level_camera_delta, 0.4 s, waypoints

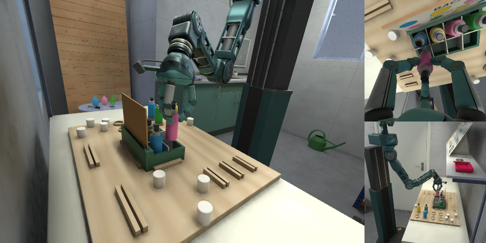R -15 152 433, -3 100 -3, 22 4 97, 27, tips 0 -22 152, 19 11 152, -19 11 152. Base. Camera 1158, 3 35 94, 100 -8 0

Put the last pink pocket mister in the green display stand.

R499513500499500501485t500519491i475486485m526485484
